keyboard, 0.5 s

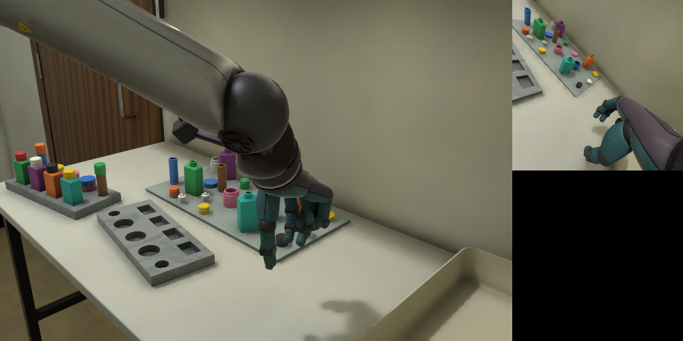R 39 319 534, 0 100 -1, 52 1 86, 54, tips 15 13 124, 24 81 125, 6 82 125, -10 40 66, -21 39 60. Base. Camera 430, 0 37 93, 100 -1 0

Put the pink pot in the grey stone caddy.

> a11 w115 q10 x5 thumb 0 1 0 middle 0 -3 0 little 1 0 0
